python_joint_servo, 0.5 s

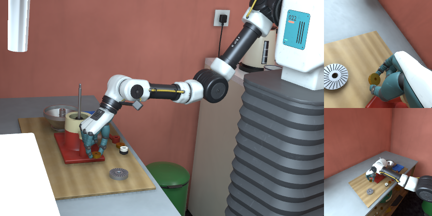R joints 29 6 69 13 -62 -14, 602 -259 61, 0 0 -100, 98 18 0, 12, tips 15 27 124, 15 64 125, 7 45 62, -10 43 56, -22 42 51. Torso joints 412. Base. Camera 1273 969 714, -56 -76 -33, -82 57 8
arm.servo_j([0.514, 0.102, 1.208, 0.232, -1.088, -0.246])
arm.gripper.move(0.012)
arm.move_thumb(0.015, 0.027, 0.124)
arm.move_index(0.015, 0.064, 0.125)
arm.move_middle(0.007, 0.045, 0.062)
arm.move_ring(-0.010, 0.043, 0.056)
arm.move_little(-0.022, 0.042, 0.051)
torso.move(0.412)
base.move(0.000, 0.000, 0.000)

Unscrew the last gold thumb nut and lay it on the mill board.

arm.servo_j([0.513, 0.077, 1.090, 0.218, -0.966, -0.266])
arm.gripper.move(0.000)
arm.move_thumb(0.017, 0.041, 0.120)
arm.move_index(0.017, 0.051, 0.121)
